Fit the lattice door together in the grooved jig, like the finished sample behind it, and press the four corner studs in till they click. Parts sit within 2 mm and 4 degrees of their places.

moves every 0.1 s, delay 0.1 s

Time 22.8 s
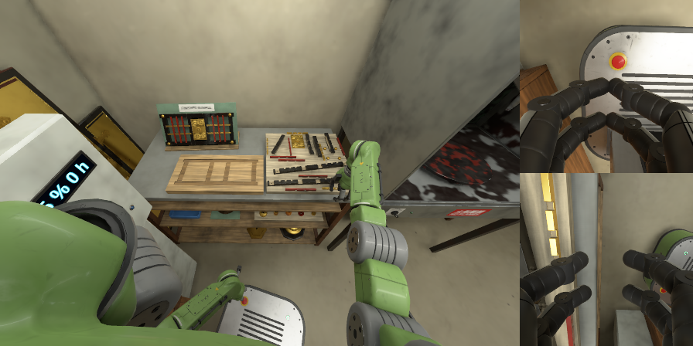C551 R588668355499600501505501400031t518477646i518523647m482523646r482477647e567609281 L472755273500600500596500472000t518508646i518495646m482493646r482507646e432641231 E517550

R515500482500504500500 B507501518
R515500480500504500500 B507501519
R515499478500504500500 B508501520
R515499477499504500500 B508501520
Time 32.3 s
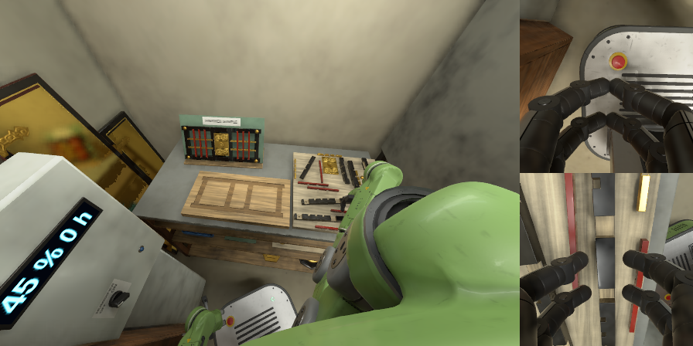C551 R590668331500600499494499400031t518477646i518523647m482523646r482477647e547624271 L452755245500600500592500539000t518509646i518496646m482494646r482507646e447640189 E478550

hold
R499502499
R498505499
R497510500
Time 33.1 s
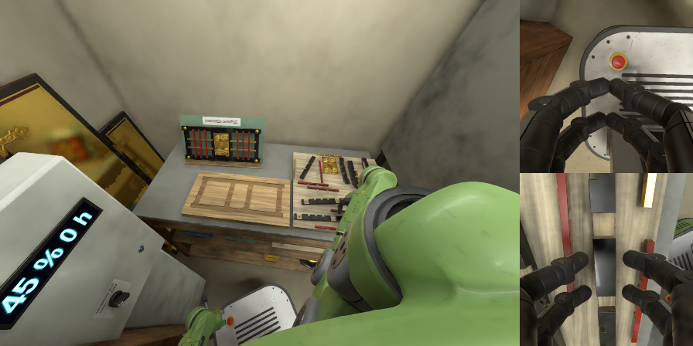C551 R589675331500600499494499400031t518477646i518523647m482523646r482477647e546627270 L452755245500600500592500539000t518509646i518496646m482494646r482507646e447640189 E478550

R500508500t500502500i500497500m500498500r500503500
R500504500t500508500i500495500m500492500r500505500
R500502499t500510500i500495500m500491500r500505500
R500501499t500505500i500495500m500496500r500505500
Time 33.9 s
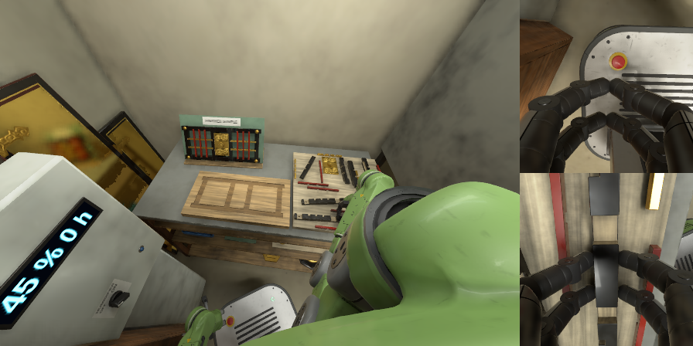C551 R589677331500600500494500400017t518484646i518517646m482517646r482484646e546629270 L452755245500600500592500539000t518509646i518496646m482494646r482507646e447640189 E478550

Rt500526487i500465480m500464480r500534480
Ri500466481m500465481r500533481
Rt500524488i500467482m500466482r500532482
R499499500m500467482r500531483
R498499501t500523488i500468482
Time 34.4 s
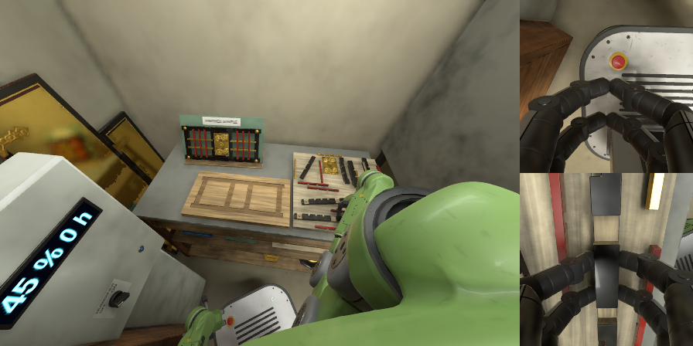C551 R589677331500600500494500400016t519485646i518516646m482516646r482484646e546629269 L452755245500600500592500539000t518509646i518496646m482494646r482507646e447640189 E478550

hold
Rt500523489i500468483m500468483r500531484
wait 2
R500495499
R499490500
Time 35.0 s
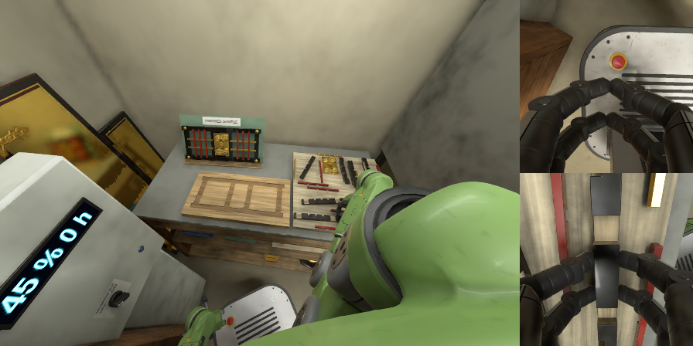C551 R589677332500600500494500400016t519485646i518516646m482516646r482484646e546629269 L452755245500600500592500539000t518509646i518496646m482494646r482507646e447640189 E478550

R494484503 Lt500497499
R487481507
R476483515501501499500
R465488521502501499500 Lr500496498
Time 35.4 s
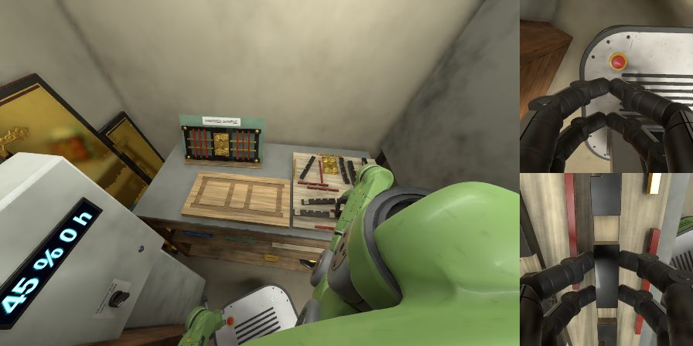C551 R586671334500600500494500400016t519485646i518516646m482516646r482484646e546626270 L452755245500600500592500539000t518509646i518496646m482494646r482507646e447640189 E478550

R456494524502501500500
R451496524502501500500
R448499522502501500500 Lr500496499
R447499519503500500500
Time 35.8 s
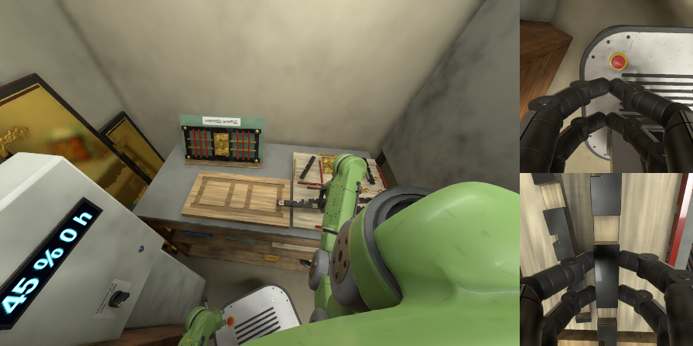C551 R564668344502600503492503400016t519485646i518516646m482516646r482484646e544627271 L452755245500600500592500539000t518509646i518496646m482494646r482506646e447640189 E478550

R447499514503500501500
R446499511502501501500
R445499507502501501500 Lt500498499
R444500503503501500500
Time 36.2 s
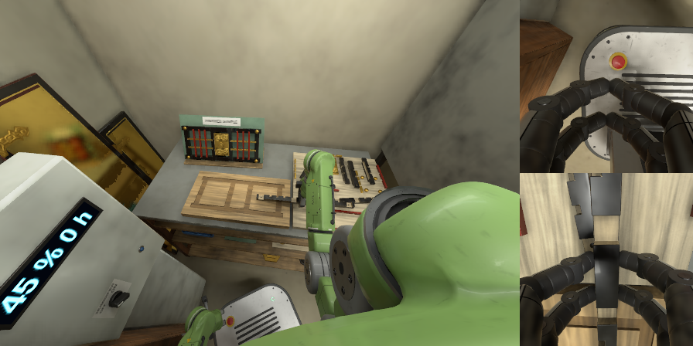C551 R545668349502600506491506401016t519485646i518516646m482516646r482484646e542629272 L452755245500600500592500539000t518509646i518496646m482493646r482506646e447640189 E478550

R444500499
R444499496502501501500
R444499492502501501500
R445499488503500501500
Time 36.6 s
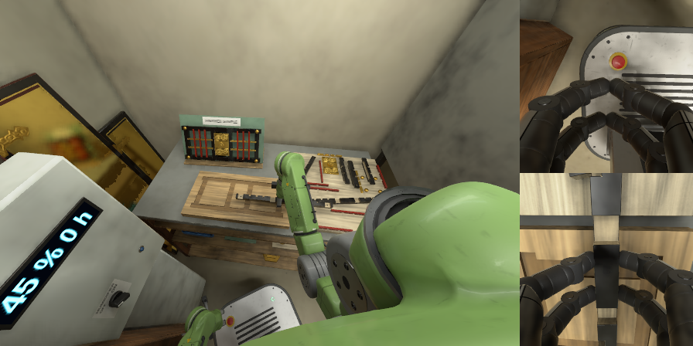C551 R522668348503600509490509401016t519485646i518516646m482516646r482484646e539631273 L452755245500600500592500539000t518509646i518496646m482493646r482506646e447640189 E478550

R446499487503500501500
R446500487503501501500
R445500492502501500500
R445501496502501500500
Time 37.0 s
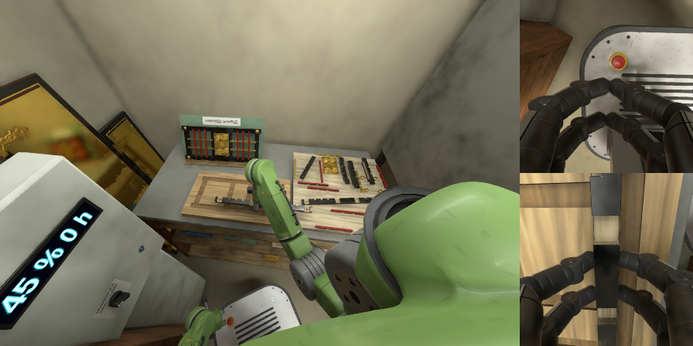C551 R496668343504599513489514402016t519485646i518516646m482516646r482484646e533634275 L452755246500600500592500539000t518509646i518496646m482493646r482506646e447640189 E478550

R447503501502501501500 Lr500497498
R452505504502501501500
R464505504
R476504503501500501500
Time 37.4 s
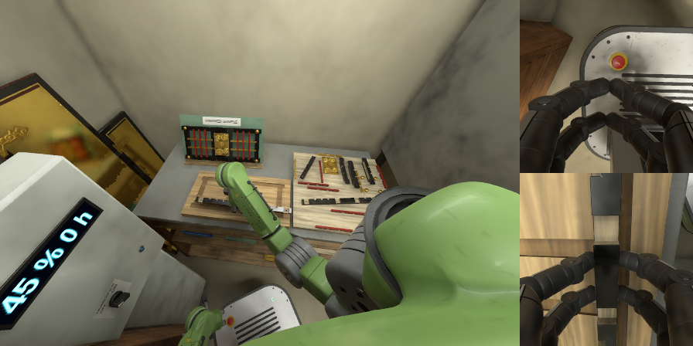C551 R479670344505599515488516402016t519485646i518516646m482516646r482484646e526634280 L452755245500600500592500539000t518509646i518496646m482494646r482507646e448640189 E478550

R489502501
hold
hold
R501500500
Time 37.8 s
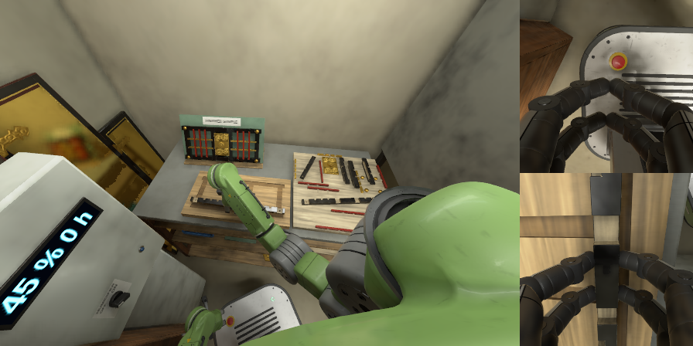C551 R474671344504599516488516402016t519485646i518516646m482516646r482484646e522634282 L452755245500600500592500539000t518509646i518496646m482494646r482507646e448640189 E478550

R500500499
R499501495500499500500
R498503491500498500500
R499504492
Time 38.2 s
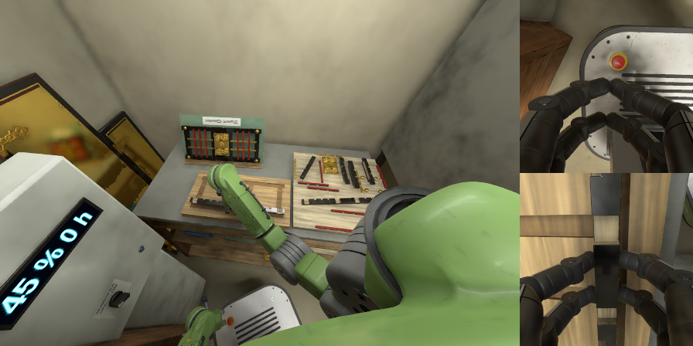C551 R474672342504599516489516402016t519485646i518516646m482516646r482484646e523635281 L452755245500600500592500539000t518509646i518496646m482494646r482507646e448640189 E478550

R500504497 Lt500497499
R500505500
R500506500
R498504500
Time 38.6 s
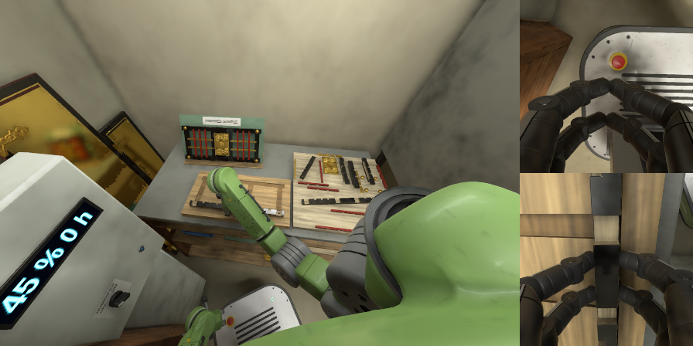C551 R473674342504599516490516402016t519485646i518516646m482516646r482484646e523636280 L452755245500600500592500539000t518509646i518496646m482494646r482507646e448640189 E478550

R497502500 Lr500496499
R497501499501500501500
R499502498
R499502497
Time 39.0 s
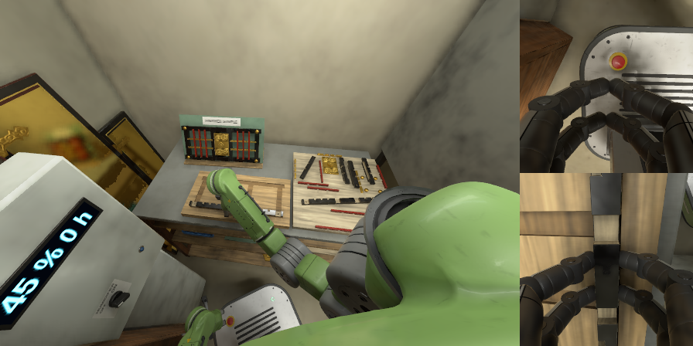C551 R472675342503599517489517402016t519485646i518516646m482516646r482484646e523636280 L452755245500600500592500539000t518509646i518496646m482494646r482507646e447640189 E478550

R499502496499500501500
R500502497495500501500 Lt500498499
R500502499490499502500
R501502502488500502500
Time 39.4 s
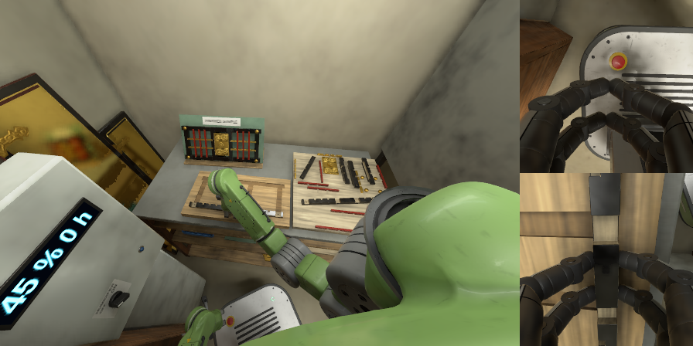C551 R472676341501599511490511401016t519485646i518516646m482516646r482484646e522636281 L452755245500600500592500539000t518509646i518496646m482494646r482507646e447640189 E478550

R501503502489500502500
R501502501493500501500t500522489r500530484
R501500501
hold
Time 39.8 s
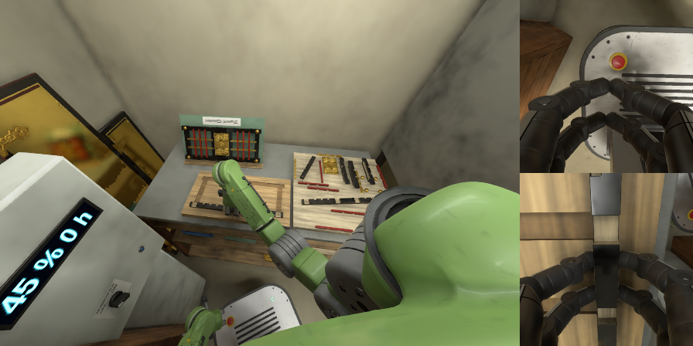C551 R473677342500600500489500401016t519485646i518516646m482516646r482484646e521634285 L452755245500600500592500539000t518509646i518496646m482494646r482507646e448640189 E478550

R501500500500500500500
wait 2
Rt500512495i500483493m500483493r500516493
Rt500499500i500499500m500499500r500501500
Ri500501500m500501500r500499500
Rt500499500i500502500m500501500r500499500
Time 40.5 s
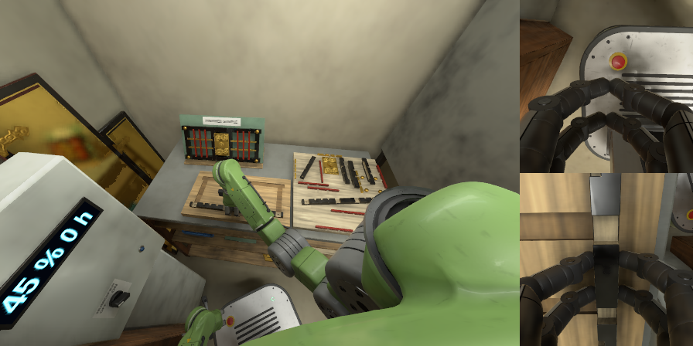C551 R473677342500600500489500401018t519483646i518517646m482517646r482483646e521634286 L452755245500600500592500539000t518509646i518496646m482494646r482507646e448640189 E478550

Rt500499500i500502500m500502500r500499500
Rt500498500i500502500m500502500r500498500
Rt500496500i500504500m500504500r500496500
Rt500496500i500504500m500504500r500496500
Rt500496500i500504500m500504500r500496500
Ri500504500m500503500r500496500
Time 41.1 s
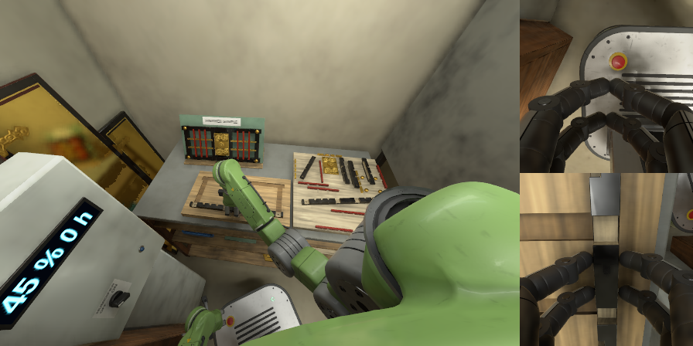C551 R473677342500600500489500401026t519479646i518521646m482521646r482479646e521634286 L452755245500600500592500539000t518509646i518496646m482494646r482507646e448640189 E478550

R500496500t500498500
R500490500
R501486500i500500501r500500501
R502487499500501500500i500499500
